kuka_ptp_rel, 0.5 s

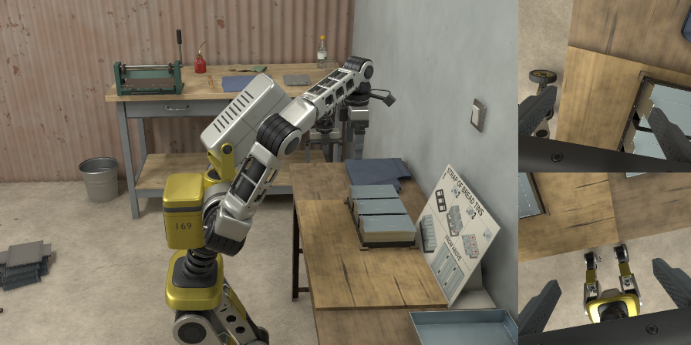R joints 155 3 -130 57 -22 107 -141, 399 -59 519, 0 0 -100, 0 -100 0, 110. L joints 89 78 -76 81 -93 103 -88, 415 514 215, 1 1 -100, 100 -2 0, 110. Torso joints 404. Base. Camera 98 -1371 1095, 3 90 -44, 100 -4 -2

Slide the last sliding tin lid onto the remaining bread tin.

R: PTP_REL {A1 0.08, A2 0.03, A3 0.02, A4 0.10, A5 0.02, A6 -0.02, A7 0.04}
L: PTP_REL {A1 0.07, A2 0.73, A3 0.21, A4 0.60, A5 0.12, A6 0.27, A7 -0.12}
